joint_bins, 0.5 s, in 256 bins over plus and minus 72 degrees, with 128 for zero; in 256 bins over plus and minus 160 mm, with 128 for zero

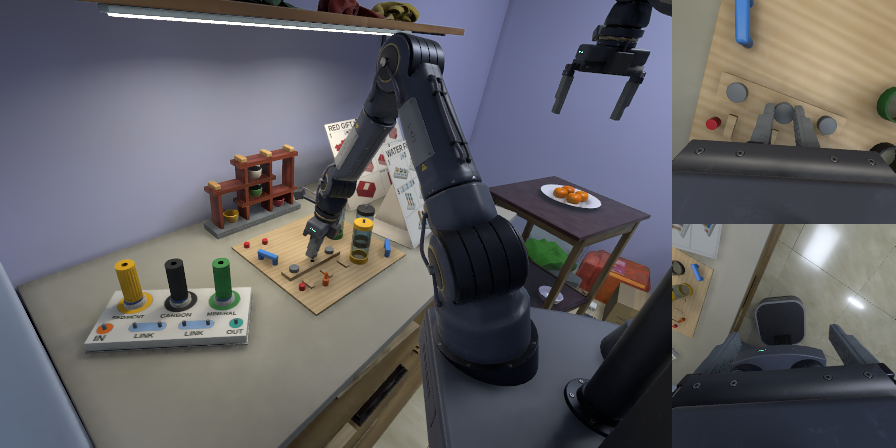R joints -40 26 -10 62 -13 103 30, 441 -64 486, 0 0 -100, 0 -100 0, 110. L joints 11 41 -35 104 -7 16 42, 402 494 57, 9 24 -97, 94 -34 0, 23. Torso joints 573. Base. Camera -374 374 603, 86 7 -50, 13 -99 8

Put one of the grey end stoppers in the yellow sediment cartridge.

128 128 128 128 128 128 128 255 143 110 132 126 125 139 111 35 128 128 128 128
